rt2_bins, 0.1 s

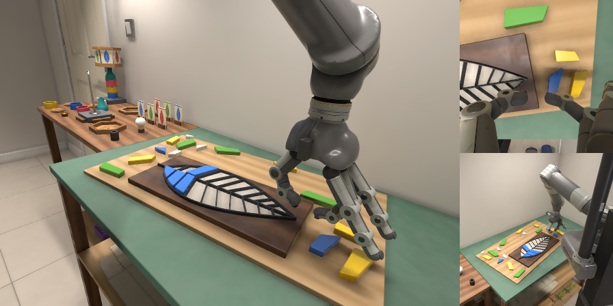R 622 28 75, 0 0 -100, 46 -89 0, 28, tips 0 -27 158, 30 125 157, 0 25 160, -30 122 159. Base. Camera 356 -275 339, 31 87 -39, 95 -31 6

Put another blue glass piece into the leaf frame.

0 133 119 125 128 128 128 207 128 128 128 128 128 128 128 128 128 128 128 128 128 128 128
